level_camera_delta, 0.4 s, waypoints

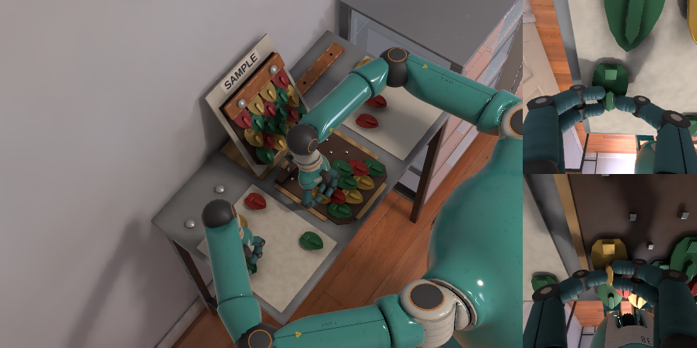R 17 1522 722, 18 97 -15, 62 1 79, 4, tips 0 -11 129, 12 10 131, -12 10 131. L -163 1525 546, 18 97 -15, 64 0 77, 11, tips 0 15 129, 12 -14 131, -12 -14 131. Base. Camera 1546, -8 88 46, 100 9 0

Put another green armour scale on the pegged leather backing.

R500495500500498499508t500495500i500505500m500505500 L500497500500500500489t500494498i500506498m500506498 B500500500
